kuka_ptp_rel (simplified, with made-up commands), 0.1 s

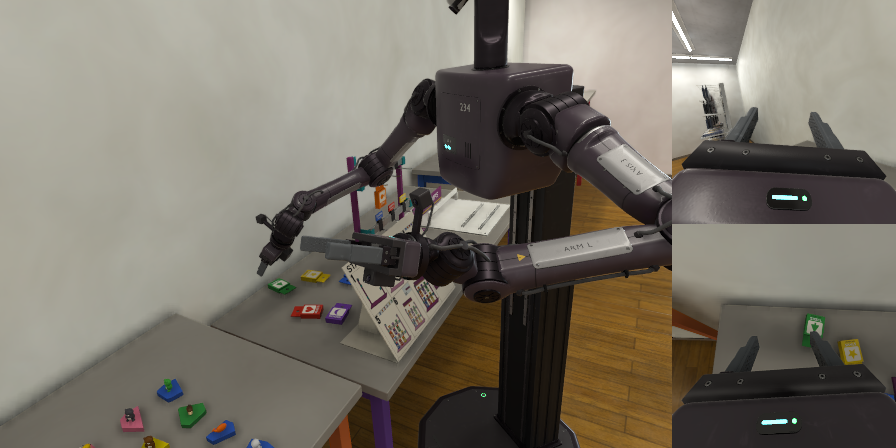R joints 25 38 -34 80 -26 -77 97, 586 -382 156, 33 -53 -78, -73 -67 14, 74. L joints -8 69 -16 118 47 -14 35, 580 381 545, 92 9 38, 19 -95 -23, 74. Torso joints 847. Base. Camera 697 900 800, -24 -89 -39, -95 31 -11

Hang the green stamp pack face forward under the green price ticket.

R: PTP_REL {A1 -1.77, A2 -0.96, A3 4.64, A4 -2.88, A5 -1.25, A6 2.52, A7 -0.11}
